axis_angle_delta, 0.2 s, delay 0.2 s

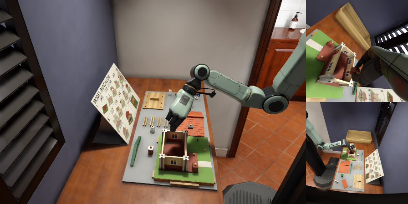R 574 191 171, 35 1 -94, 8 100 4, 8, tips 20 38 148, 21 76 149, 8 54 75, -13 52 67. Base. Camera 419 915 809, 27 -78 -57, -95 -32 -1

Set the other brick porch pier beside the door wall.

position: -8.6 1.9 -2.0; rotation: -0.05 0.03 1.00 12.0; gripper: 0.0; thumb: 0.1 1.3 -0.3; index: 0.2 -1.2 -0.3; middle: 0.0 -0.1 0.1; ring: 0.0 0.0 0.0
base: 0.0 0.0 0.0
